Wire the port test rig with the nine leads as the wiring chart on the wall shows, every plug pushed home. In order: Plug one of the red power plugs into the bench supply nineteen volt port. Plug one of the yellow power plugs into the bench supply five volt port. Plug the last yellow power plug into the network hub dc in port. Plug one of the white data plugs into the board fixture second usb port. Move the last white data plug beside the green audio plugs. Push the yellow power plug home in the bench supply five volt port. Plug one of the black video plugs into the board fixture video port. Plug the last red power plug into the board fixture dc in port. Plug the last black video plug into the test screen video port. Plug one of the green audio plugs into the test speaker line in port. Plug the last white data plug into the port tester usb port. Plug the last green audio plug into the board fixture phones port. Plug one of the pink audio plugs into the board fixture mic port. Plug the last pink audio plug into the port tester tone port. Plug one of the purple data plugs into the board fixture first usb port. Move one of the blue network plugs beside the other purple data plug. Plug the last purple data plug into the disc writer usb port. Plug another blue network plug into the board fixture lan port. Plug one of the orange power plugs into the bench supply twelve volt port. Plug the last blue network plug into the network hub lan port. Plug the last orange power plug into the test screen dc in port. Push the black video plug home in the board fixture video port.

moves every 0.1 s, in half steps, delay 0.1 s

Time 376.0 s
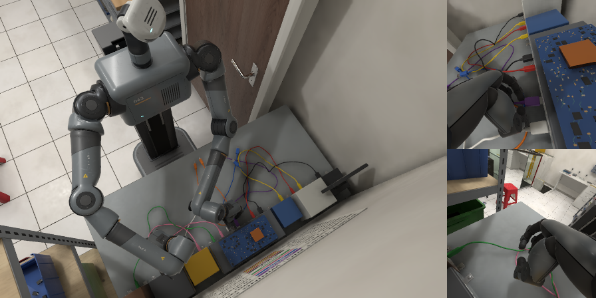C568 R456806261485595472424507565006t517530608i525562609m506544575r487540567e412731294 L534828294507594467435480427002t517467607i525440609m506456574r487460566e521771380

hold
L500498500
L500496500
L500496500
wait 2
Lt500496500i500503500
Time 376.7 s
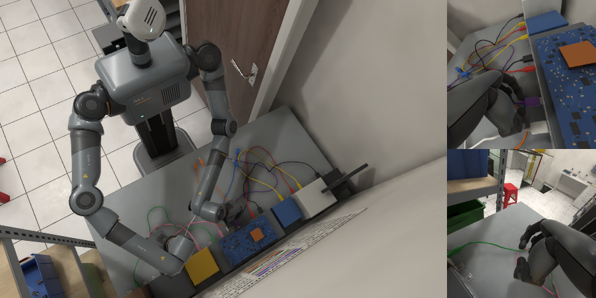C568 R456806261485595472424507565006t517530608i525562609m506544575r487540567e412731294 L534827294507594467435480427003t517468608i525440609m506456575r487460566e521771380

Lt500494500i499505500
hold
Lt500496500i499505500
Lt500497500i499505500
Lt501497498i500504498
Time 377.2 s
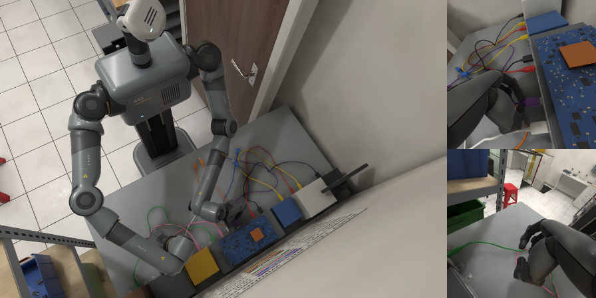C568 R456806261485595472424507565006t517530608i525562609m506544575r487540567e412731294 L534827294507594467435480427000t517463608i525445609m506456575r487460566e521771380

Lt502489493i499511493m500500497r500500498
Lt504481489i499517488r500500497
Lt504480488i499518487m500500497
Li499517488m500500497r500500497
Lt503482489m500500497r500500497
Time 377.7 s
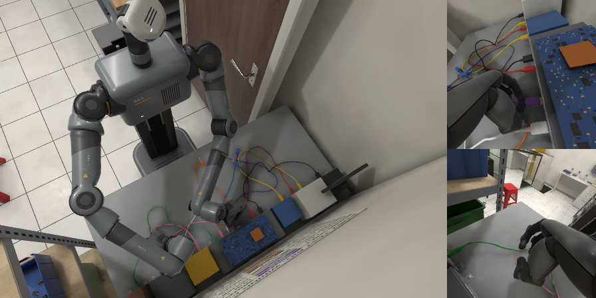C568 R456806261485595472424507565006t517530608i525562609m506544575r487540567e412731294 L534827294507594467435480427000t517461607i525446608m506456572r487460564e521771380

Lm500500497
Lm500500497r500500497
Lm500500497
L498498499m500500497r500499497
L497498497m500500497
